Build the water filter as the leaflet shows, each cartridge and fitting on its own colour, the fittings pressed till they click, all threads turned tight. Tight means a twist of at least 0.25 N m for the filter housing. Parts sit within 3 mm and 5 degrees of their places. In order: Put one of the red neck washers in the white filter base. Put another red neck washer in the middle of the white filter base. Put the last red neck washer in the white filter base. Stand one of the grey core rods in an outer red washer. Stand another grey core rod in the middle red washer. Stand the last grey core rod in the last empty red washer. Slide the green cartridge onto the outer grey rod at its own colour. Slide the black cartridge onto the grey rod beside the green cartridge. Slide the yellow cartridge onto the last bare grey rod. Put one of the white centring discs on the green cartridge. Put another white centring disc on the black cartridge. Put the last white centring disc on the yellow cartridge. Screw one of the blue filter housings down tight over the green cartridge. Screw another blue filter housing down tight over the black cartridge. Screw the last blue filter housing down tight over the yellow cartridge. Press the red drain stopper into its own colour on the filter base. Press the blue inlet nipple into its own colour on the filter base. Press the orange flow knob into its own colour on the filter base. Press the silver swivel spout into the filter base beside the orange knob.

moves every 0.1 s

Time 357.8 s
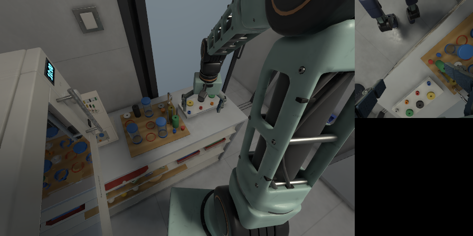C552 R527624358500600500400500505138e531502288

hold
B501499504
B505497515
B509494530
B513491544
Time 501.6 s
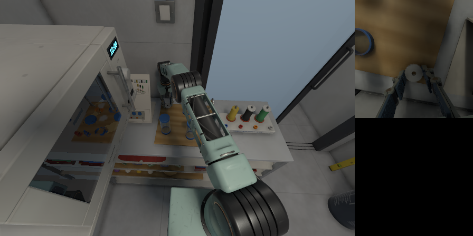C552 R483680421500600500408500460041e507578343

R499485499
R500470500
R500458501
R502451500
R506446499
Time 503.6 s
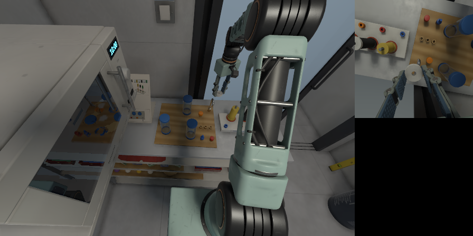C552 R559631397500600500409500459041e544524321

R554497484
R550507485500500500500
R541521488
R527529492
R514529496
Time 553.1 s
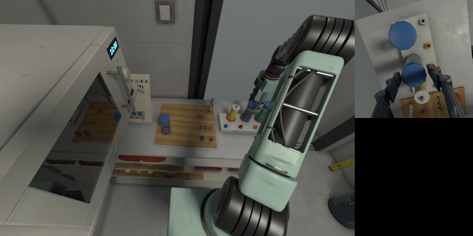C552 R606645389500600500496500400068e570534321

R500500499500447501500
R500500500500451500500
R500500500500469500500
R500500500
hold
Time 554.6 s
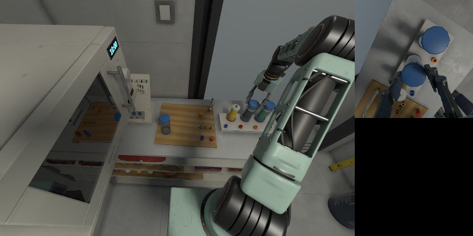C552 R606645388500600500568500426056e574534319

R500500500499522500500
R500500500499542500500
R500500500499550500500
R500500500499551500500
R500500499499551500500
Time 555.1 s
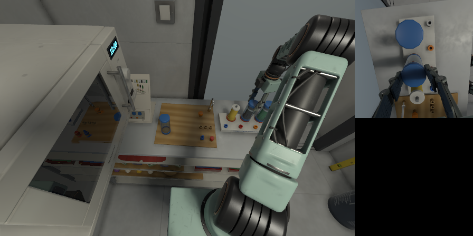C552 R606645389500600501502501400056e569534321

R500500499499551499500
R500500499499551500500
R500500499499552500500e484503510
R500500499499552500500
R500500499498552500500
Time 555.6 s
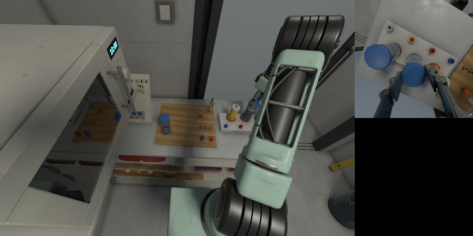C552 R606645389500600501417501444056e562534325

R500500499498551500500
R500500499499551500500
R500500499500552500500
R500499499500551500500
R500499499500551500500
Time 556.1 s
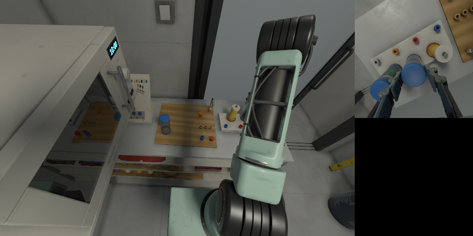C553 R606646388501600500407500538056e555537329

R499499499500552500500e486507508
R499499499500551500500
R499499499500551500500
R499499499500552500500
R499499499500551500500
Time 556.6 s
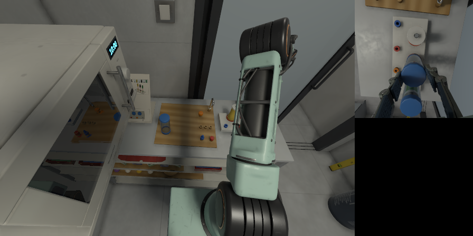C553 R606646388500600500472500596056e548540333

R499499500500552500500
R499499500500552500500e487509508
R499499500500551499500
R499499500500551499500
R499499500500551499500
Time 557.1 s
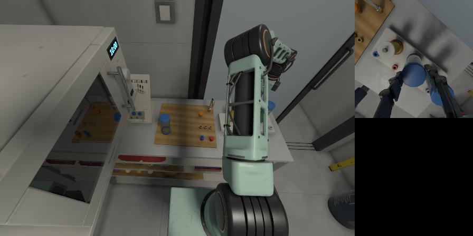C552 R606646388500600500571500570056e543546337

R499499500500552499500
R499499501500552499500
R500499501500551499500e490512506
R500499501500552499500
R500499501500551499500
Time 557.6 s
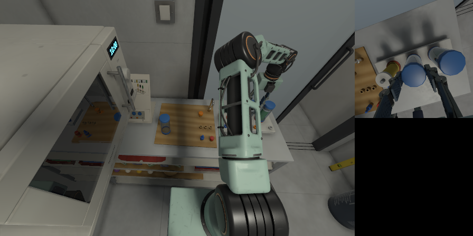C552 R606646388499600500598501478056e538551340

R500499501500552499500
R500499501500548499500e491511505
R500499501500529499500
R500498501500509499500
hold
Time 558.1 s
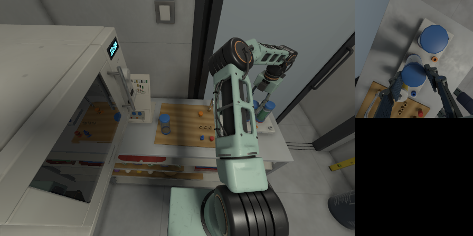C552 R606646388499600500563501423056e535555342

R500498501500500499500
hold
R500498501500500499512
hold
hold
R501501499
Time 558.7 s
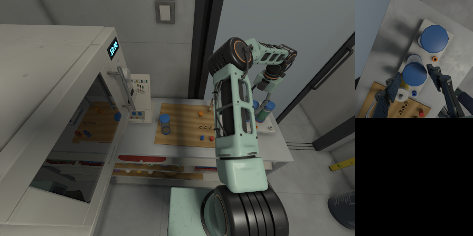C552 R606646389500600501563501422068e535555342

R501501499499496500500
R500501499499478500500
R500500500500458500500
R500500500500449500500
R501500500500449500500
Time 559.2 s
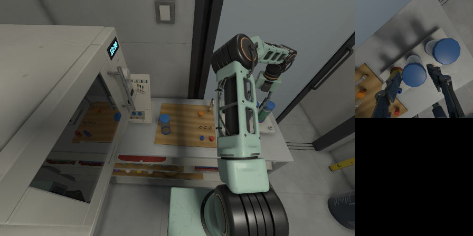C552 R606646388500600500590500456068e538551340

R500500500500449500500e507492496
R500499500500449500500
R499500499499449500500
R500500500500449500500
R500500500500448501500
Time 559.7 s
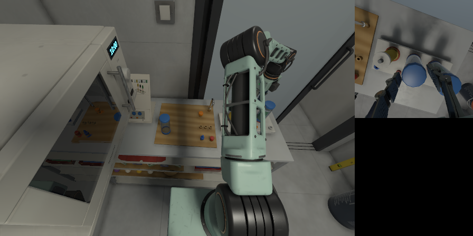C552 R606646388500600500581500559068e542546337

R501500500500448501500e509493495
R500500500500449500500
R500500500500449500500
R500499499500449500500
R500500500500449500500
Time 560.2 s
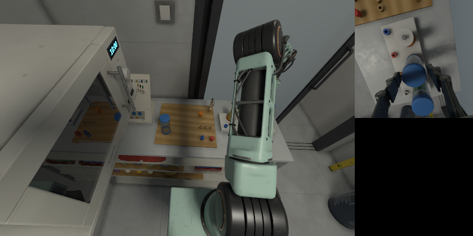C552 R606646388500600500495500600068e547541334

R500500500499448500500
R500500500499449500500
R500500500500448501500
R500500499500449501500e511495494
R501500500500450500500
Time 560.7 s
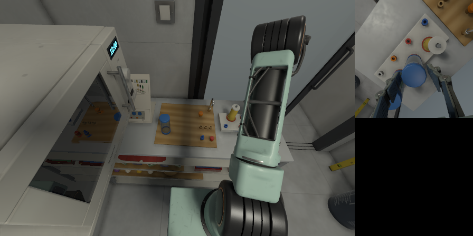C552 R606646388500600500414500551068e554537330

R500500500500448500500
R500500500500448501500
R500500500500449501500
R500500500500448500500
R500500500500450500500
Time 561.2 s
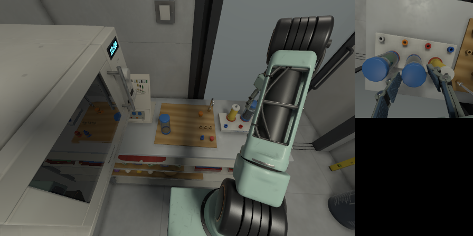C552 R606646388500600500410500455068e561535326

R500500500500449501500
R500500500500449501500e511498494
R500500500501449500500
R500500500501449500500
R500500500500448500500
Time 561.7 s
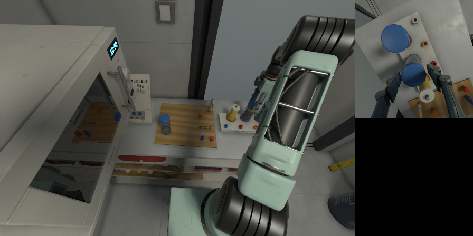C552 R606646388500600500477500403068e568534322

R500500500500448501500
R500501500500449501500
R500500500500452500500
R500500500501470500500
hold
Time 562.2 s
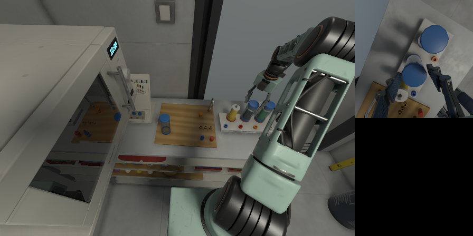C552 R606646389500600500566500425068e575535319

R500500500500499500500
hold
R500500500500500500482
hold
hold
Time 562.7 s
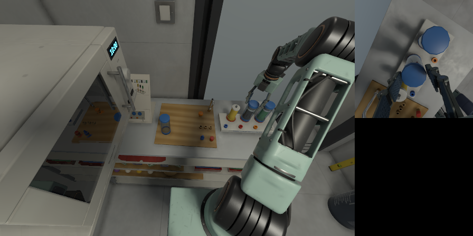C552 R606646389500600500567500426057e575535319

hold
hold
R500500500500500500492
R500500500500504500500
R500500500500522500500e491500505
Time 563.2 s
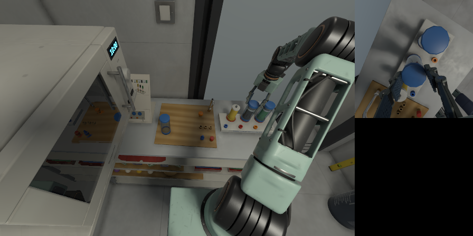C552 R606646389500600500567500425055e575535319

R500500500499542500500
R500500500499552500500
R500500500499553500500
R500500499499553500500
R500500499499552500500
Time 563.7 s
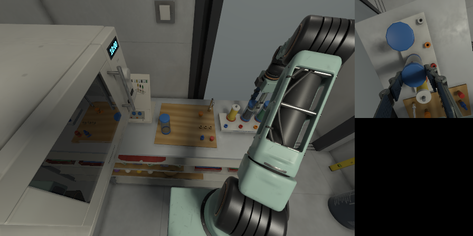C552 R606646389500600501489501401055e568534322

R500500499499553500500
R500500499499554500500
R500500499499553500500
R500500499498552500500e484505510
R500500499498553500500
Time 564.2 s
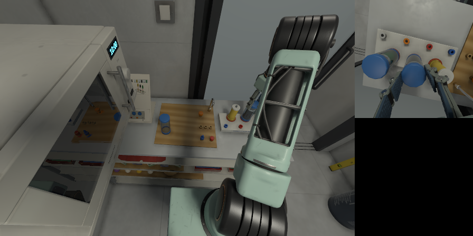C552 R606646388500600501410501457055e560535326

R500500499499553500500
R500500499499553500500
R500500499499552500500
R500500499499552500500
R499499500499554500500e486509509
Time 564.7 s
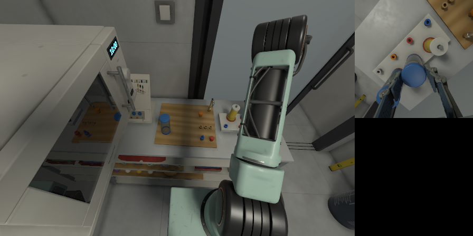C552 R606646388501600500421500562055e553538330

R499499500500554500500
R499499500500553500500
R499499500500552500500
R499499500500552500500
R499499500500552500500e488510508
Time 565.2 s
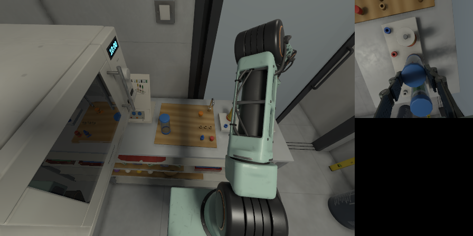C552 R606646388500600500511500599055e547542334

R499499500500554500500
R499499500500553500500
R499499500500552500500
R499499500500553499500
R499499500500553499500e489511507
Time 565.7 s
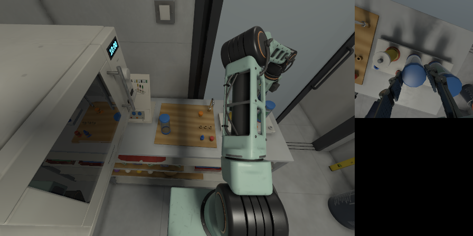C552 R606646388499600500591501542055e541547338

R500499500500552499500
R500499500500554499500
R500499500500553499500
R500499500500551499500e492512506
R500499500500541499500
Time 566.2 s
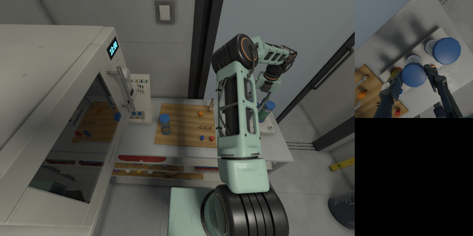C552 R606646388499600500585501447055e537553341

R500499500499527499500
R500499500499518499500
R500499500499512499500
hold
hold
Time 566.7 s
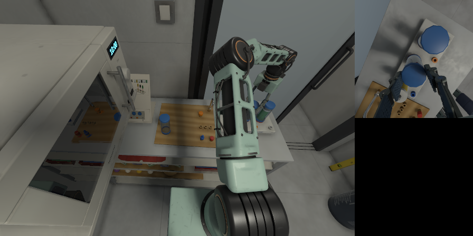C552 R606646388499600501565501424055e536554342

R500499500499503499516
hold
hold
hold
R500498500500500500500
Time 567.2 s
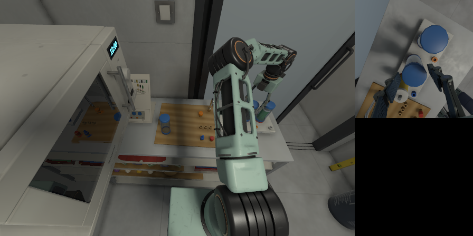C552 R606646388500600500563500422072e535555342

R499487499500499500500
R496475498500495500500
R485466495500484500500
R473465491500471500500e476471485
R461477487500460500500
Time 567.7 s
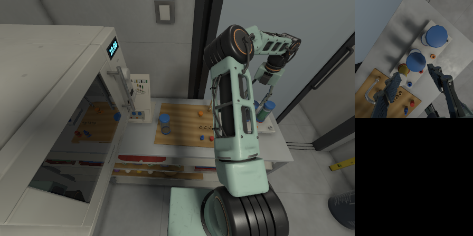C552 R599633386500600501580501441072e529545337

R454491485499453500500
R449498486499450500500
R445500487499449500500
R443501487499449500500
R443501488499450500500
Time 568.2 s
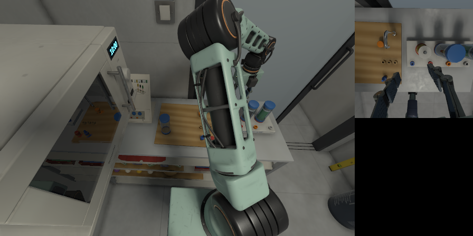C552 R571631379500600501595500531072e513527322

R442501489499452500500
R441501491499453500500
R440501492499454501500e486486475
R439501492499456501500e487489477
R439502493499464500500e488491480
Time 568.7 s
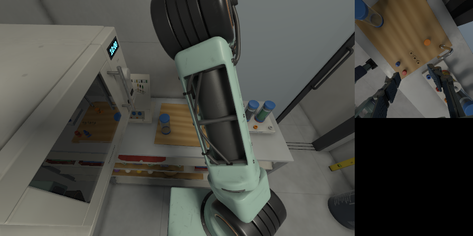C552 R538632373500600500535500594072e505517306

R439501494499474500500e487494482
R439501494499486501500e483498484
R440501495500496501500
R439503496
R440506497
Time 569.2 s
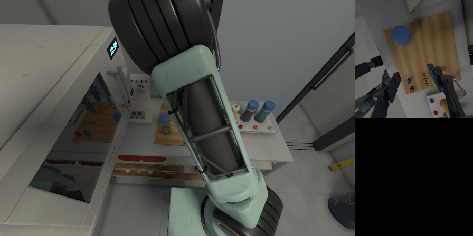C552 R504632371501600500510500600072e494517297

R445514497
R454521498
R469526499
R484525500
R496515500
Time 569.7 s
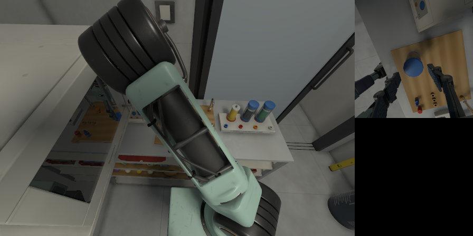C552 R483644370501600500510500599072e484524298

hold
hold
R500500500
R500502500
R499508500
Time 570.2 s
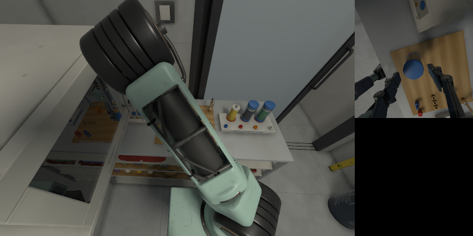C552 R483645370500600500510500599072e484525299

R498516499
R499518500
R500515500
R500508500
R500503500
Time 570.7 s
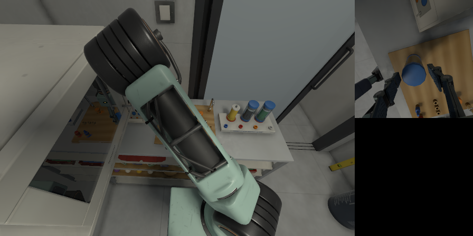C552 R482652370500600500510500599072e482528302

hold
hold
R500500499500500500480
hold
R500500500
hold
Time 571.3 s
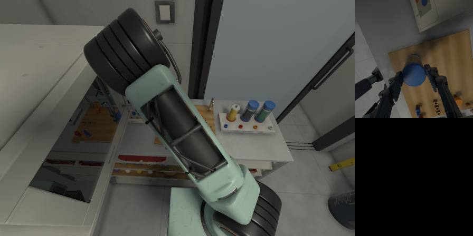C552 R482652369500600500510500599056e482528302

hold
hold
R501493500500499500495
R503482501500496500500
R511471503500486500500e512485492
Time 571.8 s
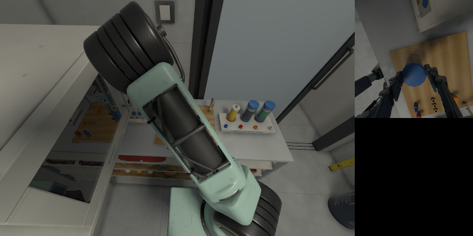C552 R483647370500600500505500600056e484526301

R523465505500473500500
R534466507499461500500
R540473508499454500500
R542480509499451500500
R543483509500449500500
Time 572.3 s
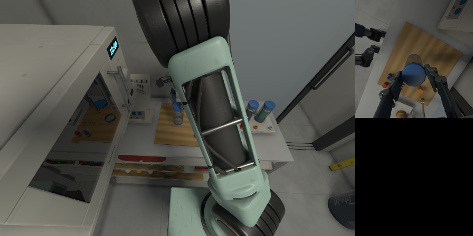C552 R501633373500600500438500579056e500516301

R543483509500450500500
R542483509500450500500e527492504
R542483509500450500500
R542484509500449499500
R543484509500449499500
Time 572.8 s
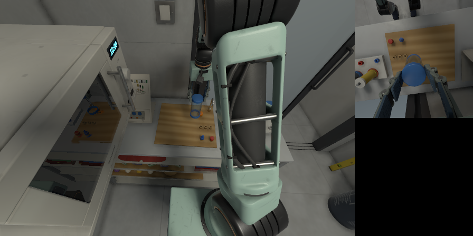C552 R524624378500600500400500494056e517511303

R542483509500449500500
R542483509499449500500
R542484509500450500500
R542485509500450500500
R543483508500449500500e521502504
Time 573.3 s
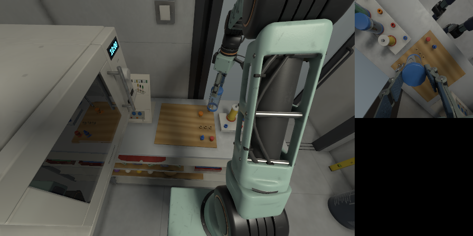C552 R550614383500600500457500410056e532510305

R543483509500448500500e521504505
R542484509501449500500e523504505
R542485509501450500500e524505506
R542487508500449500500e525507507
R540497508500452500500e525510509
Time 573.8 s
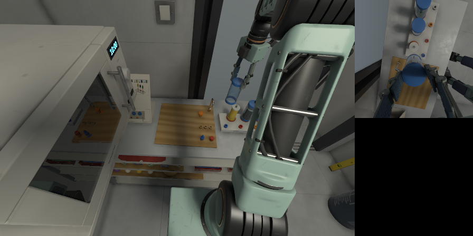C552 R571606387500600500541500409056e545513308

R537512508501456500500e524513511
R527523506501467500500e519512511
R514527503501482500500e511509509
R505521501
R500510500500498499500
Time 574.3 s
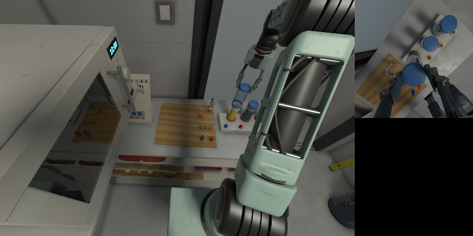C552 R584617390500600500580500440056e554519313

R500501499
R500499499500500500500
R500500500
R500500500
R500500499
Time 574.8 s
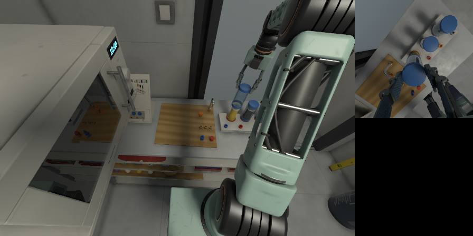C552 R584617390500600500580500440056e554519313

R501499498
hold
R500503500
R500509500
R500514500
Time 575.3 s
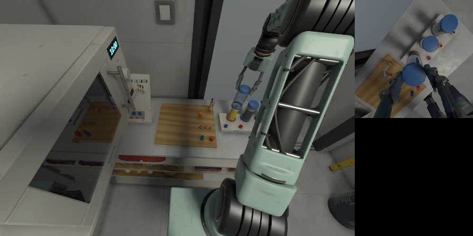C552 R584619389500600500580500440056e554519314

R500515500
R500519500500499500500
R500526499500498500500
R501532499500498500500
R501533500501498500500e513510507
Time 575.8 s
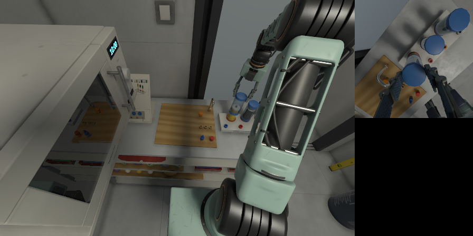C552 R584633389500600500582500443056e556523317

R500532499500497500500e518511505
R500525500e516510503
R500516500501499500500e511507502
R500506500
hold
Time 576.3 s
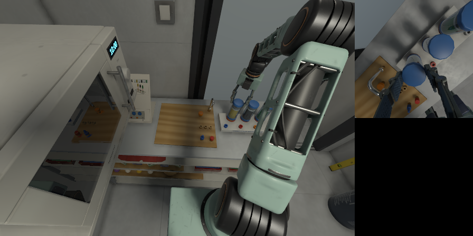C552 R584643390500600500583500445056e562527319

hold
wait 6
R499501500
R499504500
R500506500499503500500
R500504499499522500500
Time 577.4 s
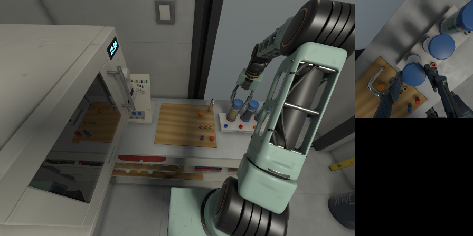C552 R584644390500600500583500444056e562528320

R499504499500542500500
R499504499499551500500
R499504500499552500500
R499504500499553500500
R499504500499552500500
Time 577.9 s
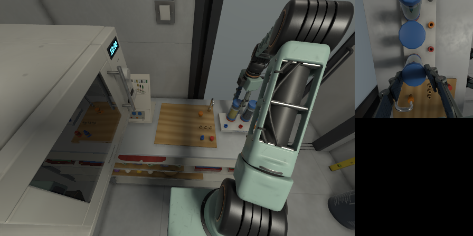C552 R584644390500600501507501400056e556528322

R499504500499552500500e482503508
R499504501499552500500
R499504501499553499500
R499504501499553499500
R500503501499552500500
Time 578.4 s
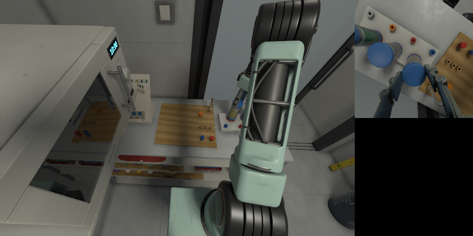C552 R584644390500600501420501439056e547529325

R500503501500552500500
R500503501500552500500
R501503501500553500500e484509509
R501503501500552500500
R501503501500552500500
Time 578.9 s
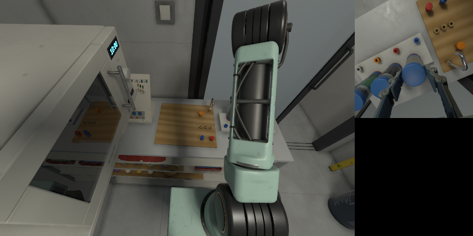C552 R584644390500600500403500524056e539532329

R501503501500552500500
R501503501500553500500
R502503501500553500500
R502503501500553500500e484512508
R502503500500553499500
